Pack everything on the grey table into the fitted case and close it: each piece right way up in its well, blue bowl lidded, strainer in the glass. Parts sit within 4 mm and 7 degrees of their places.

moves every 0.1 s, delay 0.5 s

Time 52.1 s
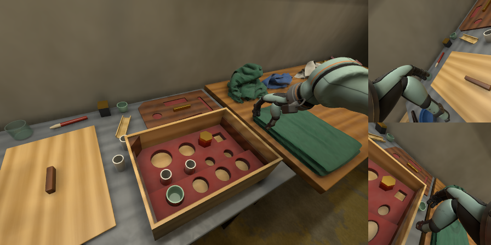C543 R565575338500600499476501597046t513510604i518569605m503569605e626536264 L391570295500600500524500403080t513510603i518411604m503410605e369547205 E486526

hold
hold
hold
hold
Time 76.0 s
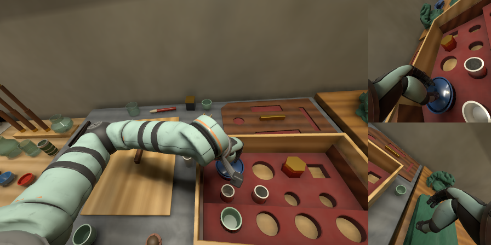C544 R620575274500600500541500591046t513510604i518569605m503569605e623536179 L520601309500600500429500429013t513474604i518448605m503447605e435574317 E525528

Lt500501500i500499500m500499500
Lt500501500i500499500m500499500
Lt500502500i500498500m500498500
Lt500502500i500497500m500497500
Lt500503500i500497500m500496500
Li500497500
Lt500502500
hold
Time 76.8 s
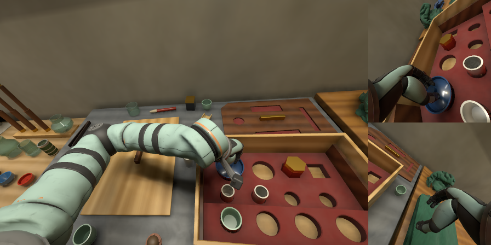C544 R620575274500600500541500591046t513510604i518569605m503569605e623536179 L520602309500600500429500429018t513476605i518446605m503446605e434574316 E525528

L499497500t500502500i500498500m500498500
L499487500i500498500
L499476500
L497466501
L494461503t500503500i500497500m500498500
L488467509t500508500i500492500m500492500
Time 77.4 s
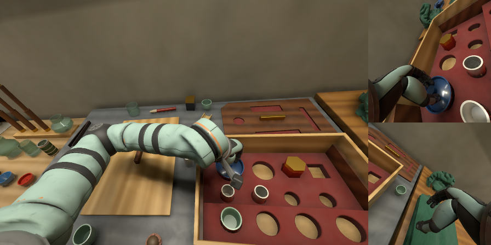C544 R620575274500600500541500591046t513510604i518569605m503569605e623536179 L520602309500600500429500429024t513479605i518443605m503442605e434574317 E525528

L479478517t500513500i500487500m500487500
L469488526t500517500i500484500m500484500e465501493
L461495533t500516500i500485500m500485500e457507488
L458500536e455506484
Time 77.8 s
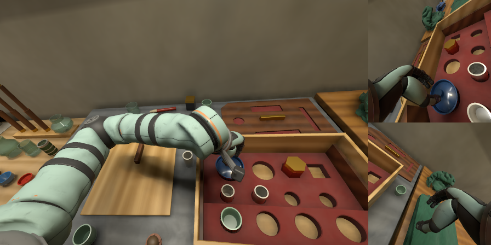C544 R620575274500600500541500591046t513510604i518569605m503569605e623536179 L519588310500600500429500429028t513481605i518440605m503440605e435563319 E525528

L457502537e458505481
L457504536e462505480
L458506536e466504480
L458507536e473503482
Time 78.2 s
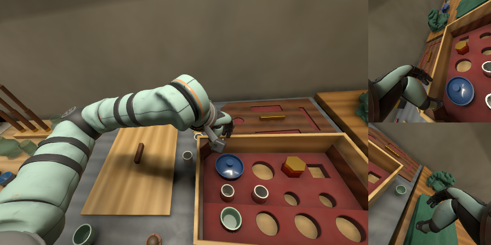C544 R620575274500600500541500591046t513510604i518569605m503569605e623536179 L509582319500600499429500429058t513496605i518425606m503425606e419561316 E525528

L457507537e477503483
L458507536e483503486
L458506536501500500500e488504489
L458506536
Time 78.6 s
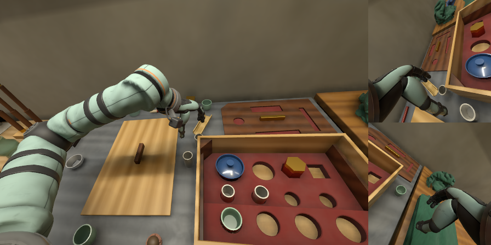C544 R621575274500600500541500591046t513510604i518569605m503569605e623536179 L491584336500600499429500429073t513503605i518418605m503418605e402563307 E525528

L458507536
L458507536
L458507536
L459507536
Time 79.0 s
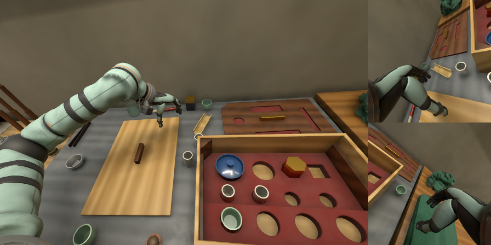C544 R621575275500600500541500591046t513510604i518569605m503569605e623536179 L469588355500600499429500430073t513504605i518418605m503418605e393564300 E525528

L460506535
L461505534
L463506533
L468505529
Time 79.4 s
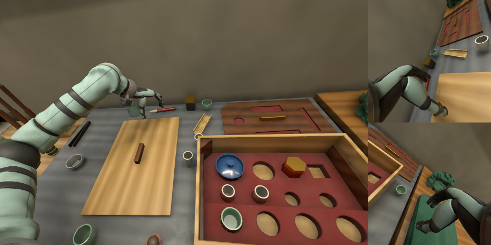C544 R621575274500600500541500591046t513510604i518569605m503569605e623536179 L453591370500600499429500430073t513504605i518418605m503418605e392565298 E525528

L473505524501500501500
L480505518
L487504512
L494501506
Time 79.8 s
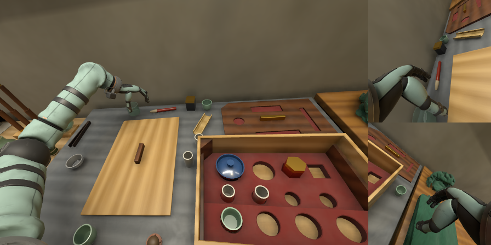C544 R621575274500600500541500591046t513510604i518569605m503569605e623536179 L434595386500600499429500429073t513504605i518418605m503418605e398567303 E525528

hold
hold
hold
hold
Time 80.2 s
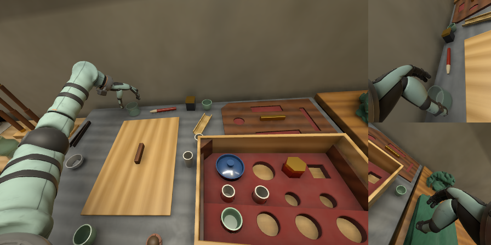C544 R621575274500600500541500591046t513510604i518569605m503569605e623536179 L423598396501600499429500430073t513504605i518418605m503418605e407564310 E525528

hold
L502498498
L503497497
hold
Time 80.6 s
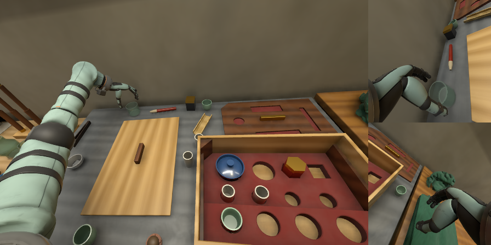C544 R620575274500600500541500591046t513510604i518569605m503569605e623536179 L422598397500600500429499430073t513504605i518418605m503418605e408564310 E525528

hold
hold
L499504500
L498510501500500499500t500498500i500502500m500502500
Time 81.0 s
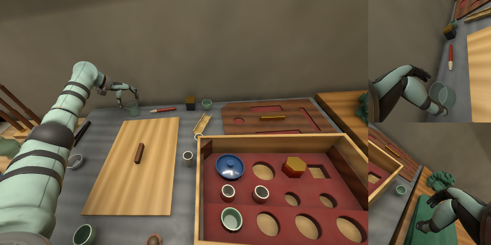C544 R620575274500600500541500591046t513510604i518569605m503569605e623536179 L422598397499600500429499430073t513504605i518418605m503418605e408564310 E525528

L499513500i500501500m501500500
L500514499t500493501i500504501m500502500
L500511499t500497500i500503500m500503500
L500508498t500497500m500501500
Lt500501499i500499499m500501499
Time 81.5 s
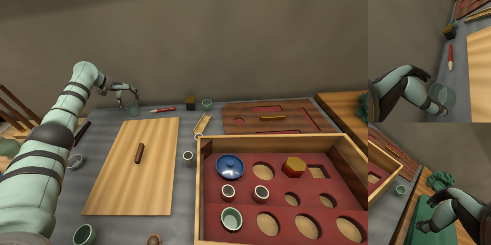C544 R621575274500600500541500591046t513510604i518569605m503569605e623536179 L422601397500600499429500429072t513503605i518419605m503418605e409564311 E525528

L500500498t500497500i500503500m500505500
Lt500496500i500505500
Lt500495500m500505500
Li500504500m500505500
